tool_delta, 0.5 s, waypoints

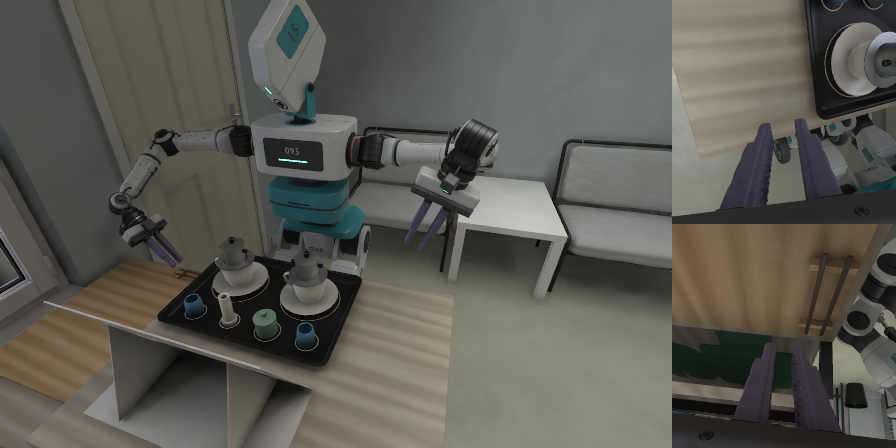R -560 673 925, 64 71 -28, 40 0 92, 17. L 174 434 655, -32 94 11, -89 -34 31, 24. Base. Camera 1438, -1 50 86, 100 3 0

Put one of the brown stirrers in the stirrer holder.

R559523487493499493500 B500500500
